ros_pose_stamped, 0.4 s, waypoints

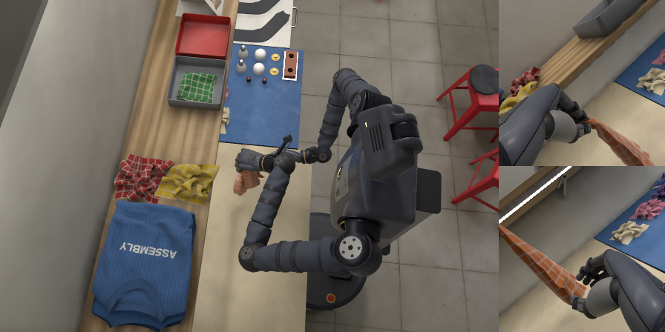R 345 -179 187, 59 75 -31, 79 -62 0, 26, tips 15 27 124, 21 68 125, 4 68 125, -12 68 122, -28 70 109. L 440 -109 368, 23 -10 -97, -95 19 -24, 0, tips 13 -37 126, 19 -49 125, 5 -47 124, -13 -47 122, -27 -49 109. Base. Camera 326 503 1784, 6 -39 -92, -98 -19 1
right_pose: {position: {x: 0.3455, y: -0.1787, z: 0.1872}, orientation: {x: -0.728, y: -0.353, z: -0.528, w: 0.256}}
right_gripper: {position: 0.0262}
right_thumb: {thumb_x: 0.0149, thumb_y: 0.0265, thumb_z: 0.1243}
right_index: {index_x: 0.0209, index_y: 0.0678, index_z: 0.1252}
right_middle: {middle_x: 0.0039, middle_y: 0.0677, middle_z: 0.1253}
right_ring: {ring_x: -0.0120, ring_y: 0.0679, ring_z: 0.1218}
right_little: {little_x: -0.0278, little_y: 0.0701, little_z: 0.1095}
left_pose: {position: {x: 0.4398, y: -0.1086, z: 0.3675}, orientation: {x: -0.628, y: 0.768, z: -0.112, w: 0.056}}
left_gripper: {position: 0.0000}
left_thumb: {thumb_x: 0.0134, thumb_y: -0.0370, thumb_z: 0.1256}
left_index: {index_x: 0.0190, index_y: -0.0494, index_z: 0.1252}
left_middle: {middle_x: 0.0046, middle_y: -0.0468, middle_z: 0.1245}
left_ring: {ring_x: -0.0127, ring_y: -0.0467, ring_z: 0.1218}
left_little: {little_x: -0.0272, little_y: -0.0493, little_z: 0.1092}
base: {forward: 0.0000, left: 0.0000, turn_left: 0.000}

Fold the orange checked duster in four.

right_pose: {position: {x: 0.3545, y: -0.1657, z: 0.1807}, orientation: {x: -0.740, y: -0.326, z: -0.538, w: 0.237}}
right_thumb: {thumb_x: 0.0149, thumb_y: 0.0262, thumb_z: 0.1243}
right_index: {index_x: 0.0209, index_y: 0.0684, index_z: 0.1253}
right_middle: {middle_x: 0.0039, middle_y: 0.0681, middle_z: 0.1252}
right_little: {little_x: -0.0277, little_y: 0.0702, little_z: 0.1095}
left_pose: {position: {x: 0.4399, y: -0.1085, z: 0.3674}, orientation: {x: -0.628, y: 0.768, z: -0.112, w: 0.056}}
left_thumb: {thumb_x: 0.0177, thumb_y: -0.0642, thumb_z: 0.1149}
left_index: {index_x: 0.0195, index_y: -0.0350, index_z: 0.1192}
left_middle: {middle_x: 0.0049, middle_y: -0.0426, middle_z: 0.1225}
left_ring: {ring_x: -0.0127, ring_y: -0.0474, ring_z: 0.1218}
left_little: {little_x: -0.0271, little_y: -0.0495, little_z: 0.1092}
